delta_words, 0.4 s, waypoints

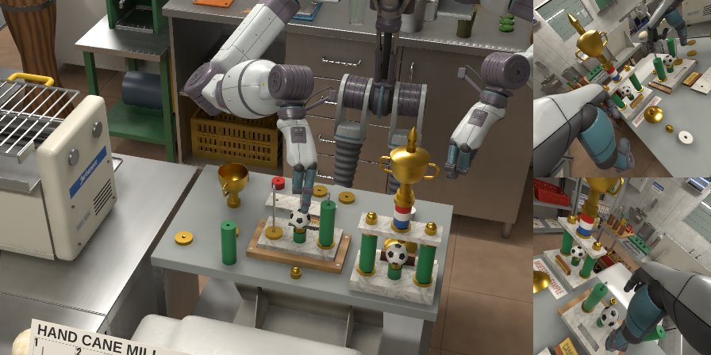R 87 1098 1474, -1 100 0, 7 0 -100, 69, tips 21 -3 153, 21 117 155, 8 55 93. L 461 1068 1511, 0 100 0, 57 0 82, 29, tips 24 -24 133, 24 -92 135, 9 -54 93. Base. Camera 1273, 0 58 81, 100 0 0

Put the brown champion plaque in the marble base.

R left 11 up 25 away 45 tipaway 1 ccw 17 tipright 1 close 8t500507500i500494500m500500499 L right 0 open 1t500501500i500500500m500500500 B500500500
